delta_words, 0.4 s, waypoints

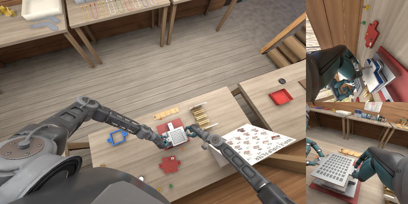R 253 847 59, -39 91 -14, -32 1 95, 7, tips 17 31 123, 19 61 125, 6 45 63, -10 42 56. L 105 855 4, 74 63 26, -34 2 94, 14, tips 16 -27 124, 16 -67 125, 6 -45 63, -10 -43 56. Base. Camera 995, 0 94 33, 100 0 0

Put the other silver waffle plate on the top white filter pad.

R down 40 tipaway 0 close 6t501525490i501476488m500500500r500499500 L right 1 down 39 tipaway 0 close 14t502470488i504532487m500500500r500500500 B500500500
